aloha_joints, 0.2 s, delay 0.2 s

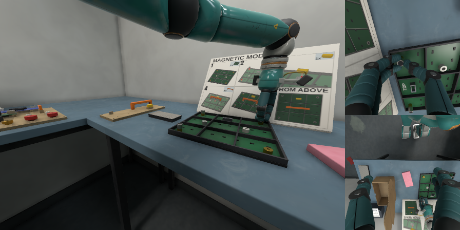R joints 144 77 -63 129 137 -101 2, 290 -150 1085, 0 0 -100, 0 100 0, 126, tips 0 -75 146, 12 74 147, -12 74 147. L joints 119 24 -82 46 -85 86 -146, 637 -2 831, 1 0 -100, -97 23 -1, 2, tips 0 10 144, 12 -11 146, -12 -9 145. Torso joints 371. Base. Head 33 16. Camera 172 50 941, 81 52 -27, 54 -84 0
[2.075, 0.422, -1.424, 0.805, -1.475, 1.504, -2.550, 0.02, 0.000, 0.010, 0.144, 0.012, -0.011, 0.146, -0.012, -0.009, 0.145, 2.517, 1.340, -1.092, 2.247, 2.387, -1.768, 0.042, 1.00, 0.000, -0.075, 0.146, 0.012, 0.074, 0.147, -0.012, 0.074, 0.147, 0.371, 0.000, 0.000, 0.000, 0.569, 0.273]

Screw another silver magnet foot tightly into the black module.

[2.075, 0.422, -1.424, 0.804, -1.474, 1.505, -2.564, 0.07, 0.000, 0.014, 0.144, 0.012, -0.015, 0.146, -0.012, -0.013, 0.146, 2.517, 1.340, -1.092, 2.247, 2.388, -1.769, 0.041, 1.00, 0.000, -0.075, 0.146, 0.012, 0.074, 0.147, -0.012, 0.074, 0.147, 0.371, 0.000, 0.000, 0.000, 0.566, 0.272]
